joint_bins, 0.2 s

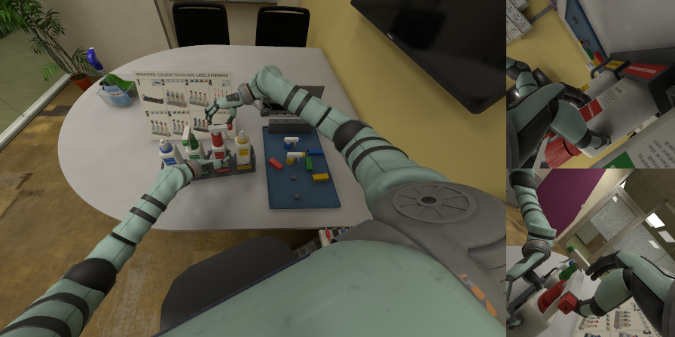R joints 52 45 -34 81 128 -70 -37, 549 -114 252, 8 41 -91, 18 89 42, 45, tips 12 11 104, 20 68 105, 6 69 105. L joints 37 15 -44 76 105 -28 -141, 527 -92 125, 83 -50 -25, 52 86 0, 50, tips 12 -8 105, 18 -71 105, 2 -70 105. Torso joints 285. Base. Head -24 53. Camera 103 -31 650, 49 -24 -84, -40 -92 3

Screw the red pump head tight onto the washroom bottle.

119 139 122 161 117 147 141 145 128 128 128 128 128 128 128 128 128 129 129 128 129 127 128 129 110 128 128 128 128 128 128 128 128 128 127 128 128 128 128 128
